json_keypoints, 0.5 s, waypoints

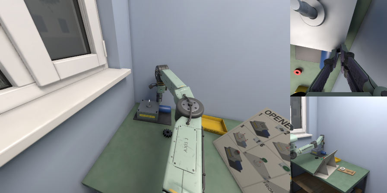R 908 118 102, 6 0 -100, 94 32 6, 8. Base. Camera 242 27 535, 82 26 -51, 30 -95 0
{"arm": {"points": [901.6, 117.8, 221.3, 895.3, 113.8, 100.8, 921.7, 122.8, 102.3]}, "base": [0.0, 0.0, 0.000]}

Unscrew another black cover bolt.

{"arm": {"points": [906.7, 123.9, 220.6, 912.2, 110.6, 100.8, 915.1, 136.0, 100.8]}, "base": [-0.2, -0.3, 0.000]}
